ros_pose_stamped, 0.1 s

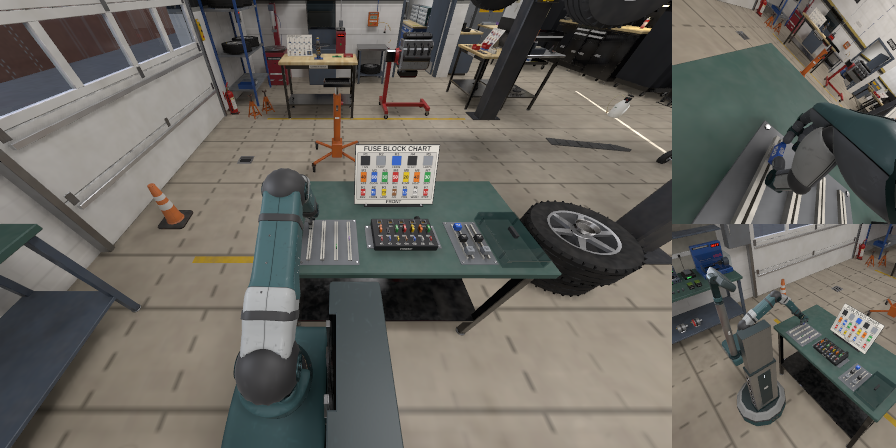R 58 -652 32, 0 0 -100, -3 -100 0, 14, tips 17 25 107, 18 65 108, 7 43 74. Base. Head -90 47. Camera -60 93 817, 0 -69 -73, -100 0 0
pose: {position: {x: 0.0577, y: -0.6521, z: 0.0321}, orientation: {x: -1.000, y: 0.014, z: 0.000, w: 0.000}}
gripper: {position: 0.0140}
thumb: {thumb_x: 0.0171, thumb_y: 0.0251, thumb_z: 0.1065}
index: {index_x: 0.0178, index_y: 0.0651, index_z: 0.1080}
middle: {middle_x: 0.0066, middle_y: 0.0431, middle_z: 0.0736}
base: {forward: 0.0000, left: 0.0000, turn_left: 0.000}
head: {pan: -1.570, tilt: 0.814}

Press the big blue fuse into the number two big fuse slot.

pose: {position: {x: 0.0577, y: -0.6523, z: 0.0419}, orientation: {x: -1.000, y: 0.015, z: 0.000, w: 0.000}}
gripper: {position: 0.0000}
thumb: {thumb_x: 0.0171, thumb_y: 0.0290, thumb_z: 0.1048}
index: {index_x: 0.0187, index_y: 0.0591, index_z: 0.1050}
middle: {middle_x: 0.0066, middle_y: 0.0431, middle_z: 0.0712}
base: {forward: 0.0001, left: 0.0000, turn_left: 0.000}
